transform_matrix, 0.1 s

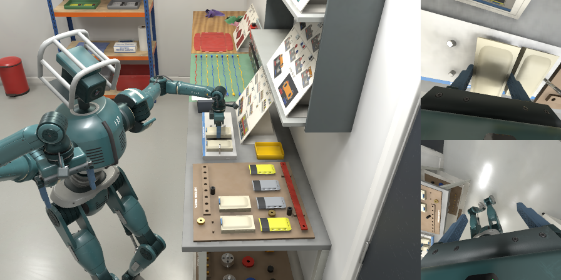R 349 -305 402, 0 1 -100, -30 -95 -1, 110. L 190 617 63, 0 0 -100, 61 -79 0, 72. Base. Camera 1092 -704 1094, -48 67 -56, 81 59 1
right matrix: 0.955 -0.297 0.003 0.349 -0.297 -0.955 0.005 -0.305 0.001 -0.006 -1.000 0.402; gripper: 0.110
left matrix: 0.792 0.610 0.001 0.190 0.610 -0.792 -0.001 0.617 0.000 0.001 -1.000 0.063; gripper: 0.072
base: 0.000 0.000 0.000

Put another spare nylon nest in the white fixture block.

left matrix: 0.792 0.610 0.001 0.190 0.610 -0.792 0.000 0.618 0.001 0.001 -1.000 0.061; gripper: 0.062
